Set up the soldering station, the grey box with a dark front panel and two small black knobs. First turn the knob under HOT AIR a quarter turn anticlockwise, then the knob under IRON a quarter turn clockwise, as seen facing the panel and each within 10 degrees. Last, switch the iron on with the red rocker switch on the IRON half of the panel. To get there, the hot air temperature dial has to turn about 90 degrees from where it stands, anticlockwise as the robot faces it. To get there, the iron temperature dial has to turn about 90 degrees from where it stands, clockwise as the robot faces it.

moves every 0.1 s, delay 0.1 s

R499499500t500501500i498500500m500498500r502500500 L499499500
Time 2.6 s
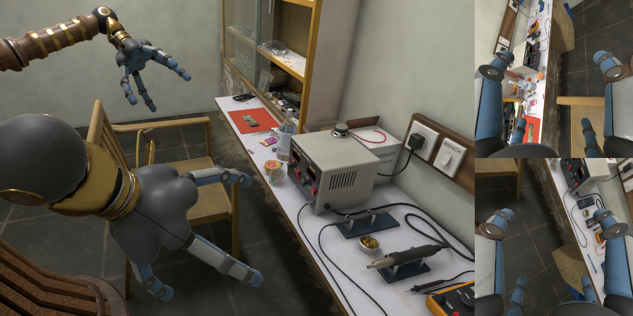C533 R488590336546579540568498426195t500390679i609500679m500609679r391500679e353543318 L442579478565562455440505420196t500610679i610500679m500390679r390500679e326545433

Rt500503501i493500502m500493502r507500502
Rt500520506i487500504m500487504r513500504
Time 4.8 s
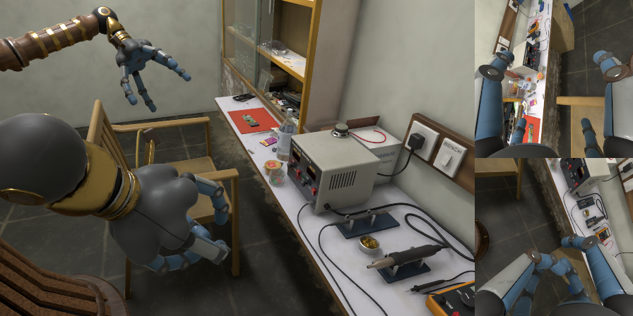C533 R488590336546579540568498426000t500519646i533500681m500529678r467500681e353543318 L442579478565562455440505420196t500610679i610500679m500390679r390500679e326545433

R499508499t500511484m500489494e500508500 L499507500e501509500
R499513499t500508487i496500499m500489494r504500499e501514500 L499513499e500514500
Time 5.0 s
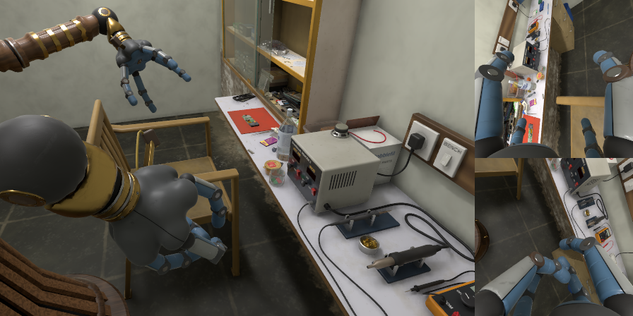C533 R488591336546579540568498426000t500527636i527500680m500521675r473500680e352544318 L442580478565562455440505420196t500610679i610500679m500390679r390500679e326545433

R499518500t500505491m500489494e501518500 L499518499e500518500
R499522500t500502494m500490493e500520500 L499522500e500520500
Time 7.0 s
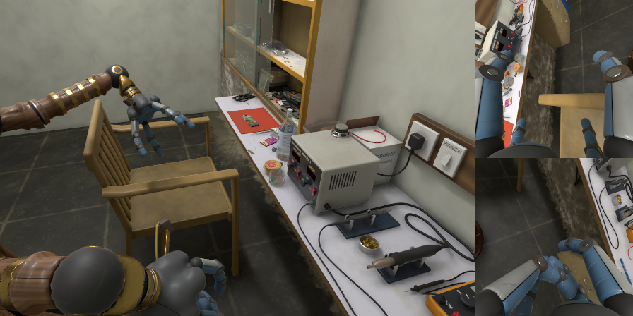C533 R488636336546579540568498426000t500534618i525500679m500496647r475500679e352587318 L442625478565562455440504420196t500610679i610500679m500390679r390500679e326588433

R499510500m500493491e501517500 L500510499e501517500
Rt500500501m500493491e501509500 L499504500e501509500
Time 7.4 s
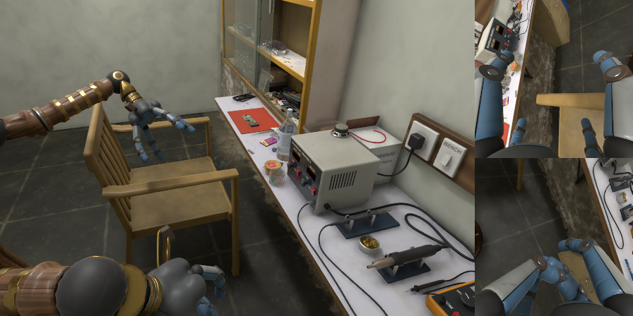C533 R488639336546579540568498426000t500533617i525500679m500494644r475500679e352594318 L442628478565562455440505420196t500610679i610500679m500390679r390500679e326595433

Rt500501504m500494491
Rt500501505m500494491
R500500500m500494491
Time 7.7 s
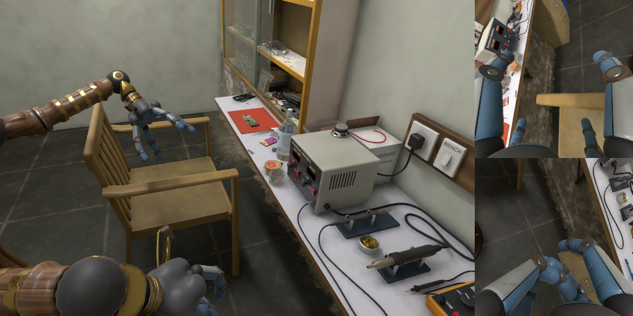C533 R488639336546579540568498426000t500534617i525500679m500494642r475500679e352593318 L442628478565562455440505420196t500610679i610500679m500390679r390500679e326595433

R505497514501499498500m500494491
R511493535502497496500t500499503m500494491 L499499499
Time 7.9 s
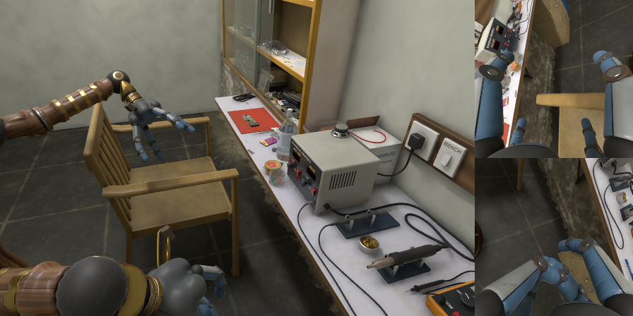C533 R488639336546579540568498426000t500534617i525500679m500495642r475500679e353593318 L442628478565562455440505420196t500610679i610500679m500390679r390500679e326595433

R514490547502497494500t500499502
R515489549503497493500t500499503m500494491 L500498500
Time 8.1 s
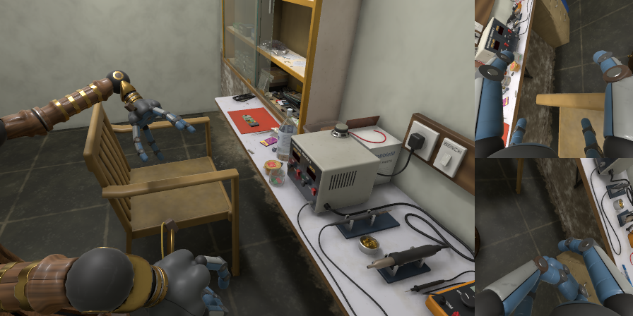C533 R490639341547578542569498427000t500535617i525500679m500495642r475500679e354594318 L442628478565562455440505420196t500610679i610500679m500390679r390500679e326595433

R515489548503496493500m500494491
R515490548503496493500t500500505m500494492 L499498500
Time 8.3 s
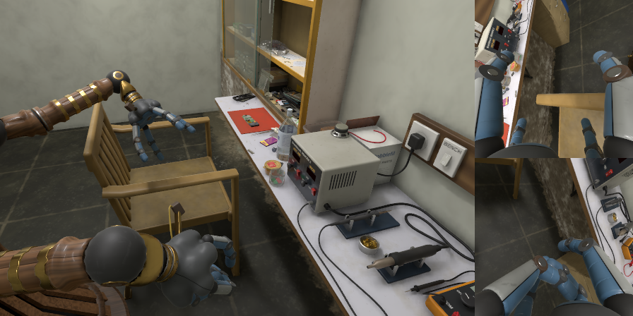C533 R493636352549575544570496429000t500534616i525500679m500494640r475500679e356594318 L442628478565562455440504420196t500610679i610500679m500390679r390500679e326595433

R516490548503496493500
R516490548503496492500t500500506 L499498499
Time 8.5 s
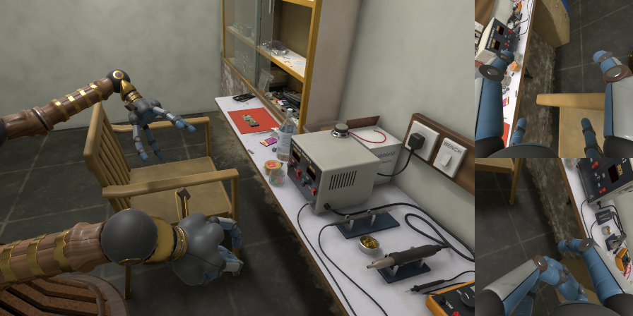C533 R498633366552571548573493432000t500534616i525500679m500494640r475500679e359594318 L442628478565562455440505420196t500610679i610500679m500390679r390500679e326595433

R516491547504497491500
R516491548504496491500 L499498499
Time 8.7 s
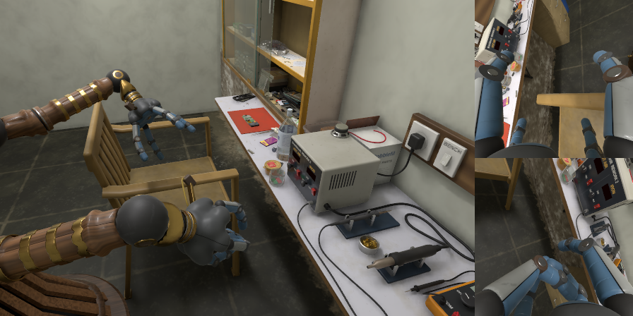C533 R502631377554567551574491434000t500535616i525500679m500494640r475500679e362595319 L442628478565562455440504420196t500610679i610500679m500390679r390500679e326595433

R517491548504496490500t500499503
R518492547504496489500 L499498500
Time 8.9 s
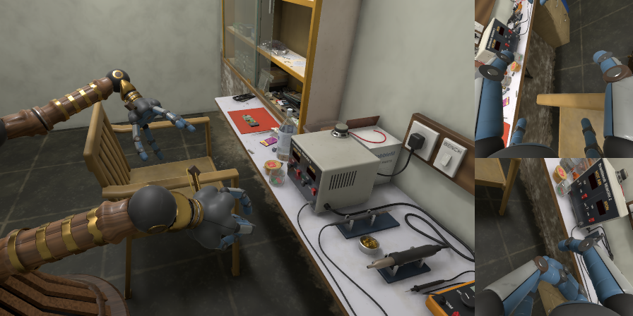C533 R505629388557562555576488436000t500535616i525500679m500494640r475500679e366595320 L442627478565562455440504420196t500610679i610500679m500390679r390500679e326595433

R518494546504496489500
R519494547504496488500 L500498499
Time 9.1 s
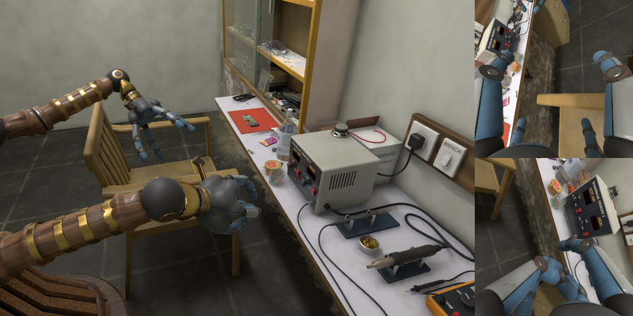C533 R510628399559556558576484438000t500534616i525500679m500494640r475500679e371595321 L442627478565562455440504420196t500610679i610500679m500390679r390500679e326595433

R521495545505495486500t500500505 L500498499
R521497544505495484500 L499498499
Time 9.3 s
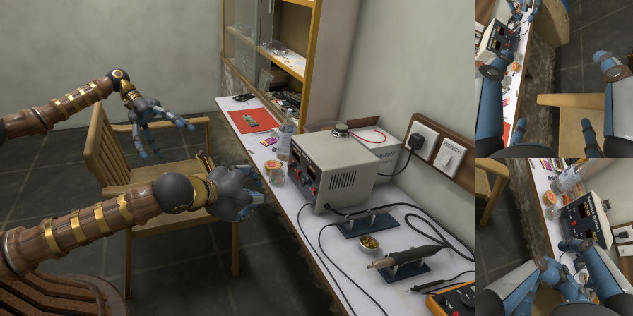C533 R514626410562549561577479439000t500534615i525500679m500494639r475500679e376595323 L442627478565562455440504420196t500610679i610500679m500390679r390500679e326595433

R520500536505496484500t500500506m500494491 L499498499
R515501526504497486500 L499498499
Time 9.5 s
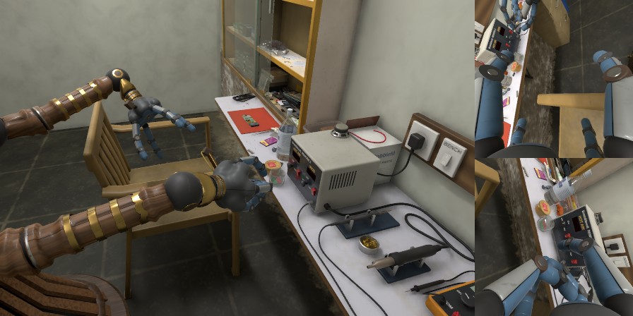C533 R519625420564539566576472442000t500535615i525500679m500494639r475500679e382595325 L442627478565562455440504420196t500610679i610500679m500390679r390500679e326595433

R513502517504498487500 L499498499
R509502510503498492500t500499504m500494492
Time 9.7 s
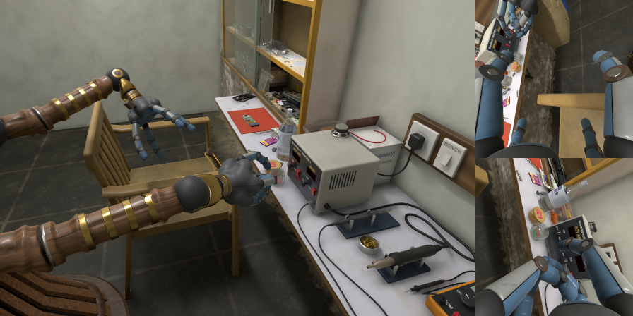C533 R523625427566531568575466443000t500535616i525500679m500494640r475500679e386594326 L442626478565562455440504420196t500610679i610500679m500390679r390500679e326595433

R504501502501500497500t500499503m500494492
hold
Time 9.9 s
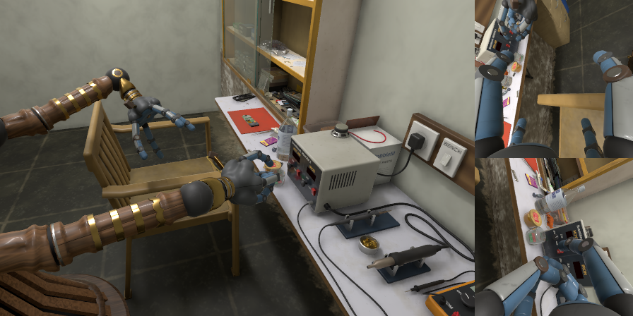C533 R525626430567525570573462443000t500535616i525500679m500494639r475500679e389594327 L442626478565562455440504420196t500610679i610500679m500390679r390500679e326595433

Rt500499504
R499499498t500500505
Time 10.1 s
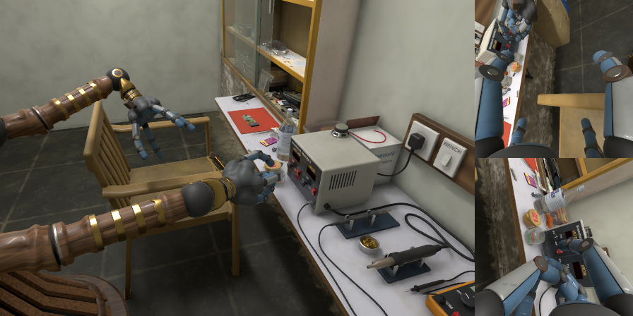C533 R525626430567524570573462443000t500534615i525500679m500494639r475500679e390594327 L442626478565562455440504420196t500610679i610500679m500390679r390500679e326595433

Rt500500506
hold
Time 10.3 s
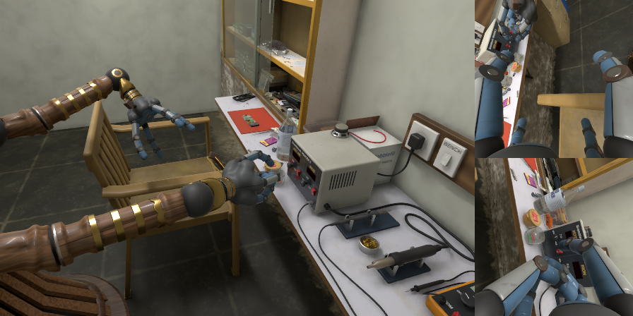C533 R525626430567524570573462443000t500535615i525500679m500493639r475500679e389594327 L442626478565562455440504420196t500610679i610500679m500390679r390500679e326595433

R500499498 L499498499
Rt500499506
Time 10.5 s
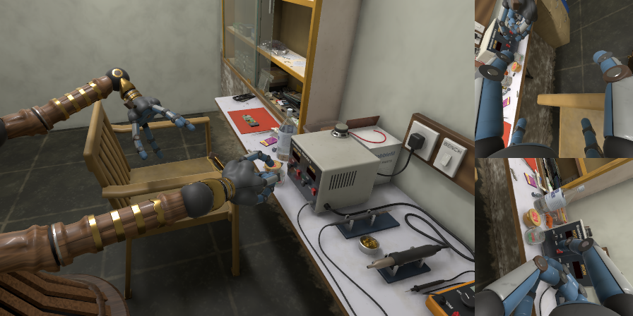C533 R525626430567524570573462443000t500535615i525500679m500494639r475500679e389594327 L442626478565562455440504420196t500610679i610500679m500390679r390500679e326595433

Rt500499504
Rt500499503
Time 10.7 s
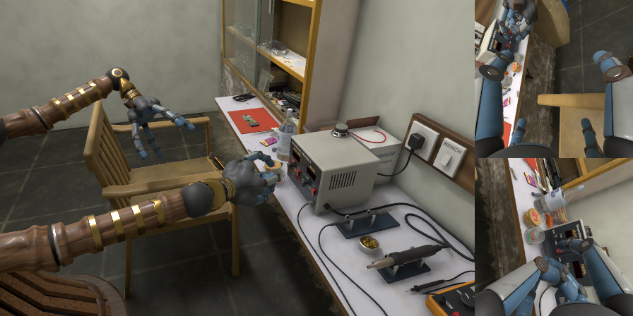C533 R525626429567524570573462443000t500535615i525500679m500494639r475500679e389594327 L442626478565562455440504420196t500610679i610500679m500390679r390500679e326595433

hold
R504501504t500499504
R517504517500499500500t500499505
